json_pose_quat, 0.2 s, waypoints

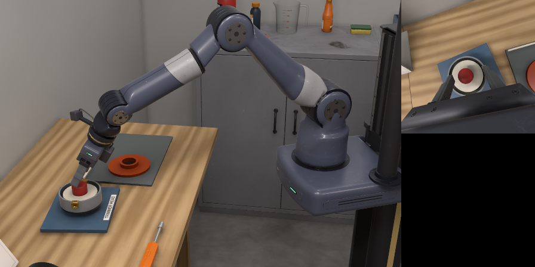R 734 -11 110, 46 -19 -87, -39 -92 0, 68. Base. Camera 731 1311 864, -21 -87 -45, -97 24 -2
{"arm": {"position": [0.734, -0.011, 0.110], "rotation": [0.049, 0.948, -0.192, 0.250], "gripper": 0.068}, "base": [0.000, 0.000, 0.000]}

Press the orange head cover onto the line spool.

{"arm": {"position": [0.709, -0.042, 0.128], "rotation": [0.042, 0.954, -0.163, 0.247], "gripper": 0.074}}
